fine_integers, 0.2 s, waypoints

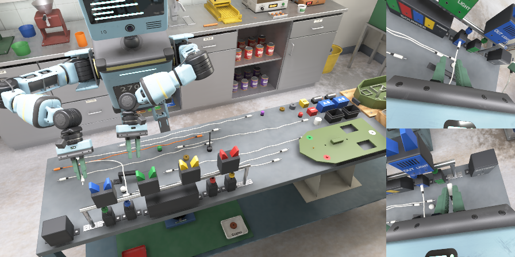R 597 -282 184, 62 0 -79, 0 -100 1, 10. L 542 -91 167, 65 -13 -75, 12 -95 27, 21. Base. Camera 1263 -44 952, -70 19 -69, 28 96 -3
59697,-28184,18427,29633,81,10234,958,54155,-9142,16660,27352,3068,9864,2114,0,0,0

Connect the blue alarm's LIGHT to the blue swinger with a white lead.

60796,-26186,17826,29633,92,10260,12,53771,-7817,18087,28466,4344,10195,2414,14,2,0
